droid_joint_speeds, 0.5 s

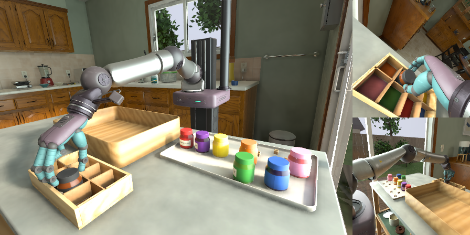R joints -16 78 -36 27 42 40 -10, 863 122 73, 7 0 -100, 99 11 7, 50, tips 16 16 124, 23 81 125, 6 80 125, -10 42 57, -22 41 51. Torso joints 661. Base. Camera 1013 546 298, -78 -56 -27, -57 82 -5

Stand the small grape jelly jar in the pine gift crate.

[-0.41, -0.52, 0.01, 1.02, 0.15, -0.34, -0.32, 0.43, 0.000, 0.000, 0.000, 0.001, -0.005, 0.000, 0.000, -0.003, 0.000, 0.000, -0.001, 0.010, 0.000, 0.001, 0.011, 0.000, 0.000, 0.000, 0.000]
